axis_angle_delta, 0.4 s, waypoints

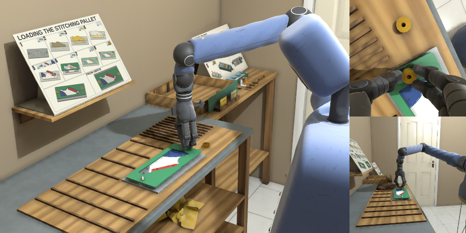R 690 -400 61, 0 0 -100, -82 57 0, 17, tips 0 -21 176, 15 19 178, -15 19 178. Base. Camera -132 906 826, 51 -77 -39, -84 -54 -3

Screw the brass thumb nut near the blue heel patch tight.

position: -0.2 -0.2 0.0; rotation: 0.00 0.01 -1.00 43.3; gripper: 0.3; thumb: 0.0 0.9 -0.3; index: 0.0 -0.6 -0.2; middle: 0.0 -0.7 -0.2
base: 0.0 0.0 0.0
